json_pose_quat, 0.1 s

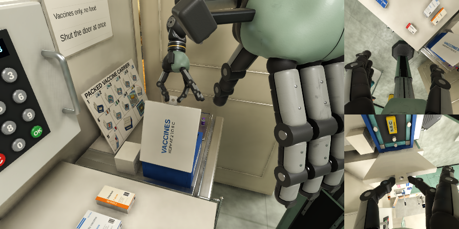R 360 -355 330, 23 50 -83, -82 57 12, 24, tips 0 -22 145, 23 91 139, 0 20 147, -23 88 141. L 406 62 526, 0 0 -100, 0 -100 0, 126, tips 0 76 145, 23 -74 147, 0 -74 147, -23 -74 147. Base. Camera 547 202 665, -26 -78 -57, -95 31 1
{"right": {"position": [0.360, -0.355, 0.330], "rotation": [0.223, -0.429, 0.856, 0.181], "gripper": 0.024, "thumb": [0.000, -0.022, 0.145], "index": [0.023, 0.091, 0.139], "middle": [0.000, 0.020, 0.147], "ring": [-0.023, 0.088, 0.141]}, "left": {"position": [0.406, 0.062, 0.526], "rotation": [0.001, -1.000, 0.000, 0.001], "gripper": 0.126, "thumb": [0.000, 0.076, 0.145], "index": [0.023, -0.074, 0.147], "middle": [0.000, -0.074, 0.147], "ring": [-0.023, -0.074, 0.147]}, "base": [0.000, 0.000, 0.000]}

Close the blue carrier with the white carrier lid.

{"right": {"position": [0.338, -0.391, 0.307], "rotation": [0.218, -0.430, 0.858, 0.176], "gripper": 0.009, "thumb": [0.000, -0.017, 0.143], "middle": [0.000, 0.009, 0.144], "ring": [-0.023, 0.087, 0.141]}, "left": {"position": [0.407, 0.061, 0.526]}}
